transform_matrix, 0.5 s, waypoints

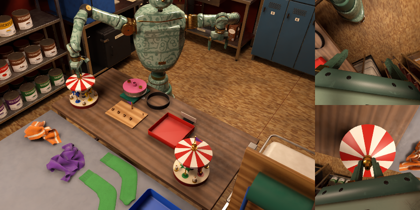R 316 -614 225, 0 0 -100, 95 -31 0, 26. L 326 357 342, 0 0 -100, 0 100 0, 110. Base. Camera 2010 -399 1352, -74 15 -65, 19 98 1
right matrix: 0.310 0.951 -0.003 0.316 0.951 -0.310 -0.004 -0.614 -0.004 -0.001 -1.000 0.225; gripper: 0.026
left matrix: -1.000 0.001 0.000 0.326 0.001 1.000 0.001 0.357 0.000 0.001 -1.000 0.342; gripper: 0.110
base: 0.000 0.000 0.000

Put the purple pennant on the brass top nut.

right matrix: 0.316 0.949 -0.002 0.316 0.949 -0.316 -0.003 -0.614 -0.004 -0.001 -1.000 0.236; gripper: 0.041
left matrix: -1.000 0.001 -0.001 0.327 0.001 1.000 0.001 0.357 0.001 0.001 -1.000 0.342
